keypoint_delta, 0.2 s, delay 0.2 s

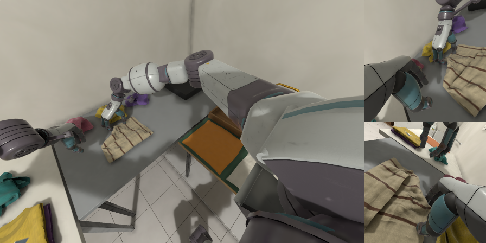R -405 586 496, 0 100 1, -74 0 -68, 58, tips 22 19 153, 30 97 154, 6 97 154. L -472 491 296, 0 100 1, 42 1 -91, 36, tips 21 -30 153, 30 -86 154, 5 -86 154. Base. Head -45 48. Camera 1407, 0 74 67, 100 0 0

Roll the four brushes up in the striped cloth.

R500501500493500494507500506t500505500i500496500m500495500 L500500500502500496498500504t500500500i500500500m500500500 B500500500
